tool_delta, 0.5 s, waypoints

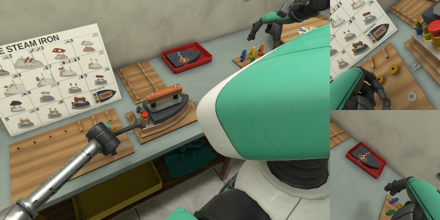R 322 413 652, 0 100 1, -45 -1 89, 96, tips 15 -12 123, 24 106 124, 6 106 125, -10 40 66, -21 40 59. L -189 618 392, -1 100 1, 48 1 -88, 5, tips 18 -32 107, 19 -59 108, 6 -45 64, -10 -41 58, -22 -41 53. Base. Camera 655, -1 75 67, 100 2 0

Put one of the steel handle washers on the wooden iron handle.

R500500500t501499500m500500500r500500500l500500500 L633470357499501562495t500498498i501504498m500500500r500500500l501501501 B500500500
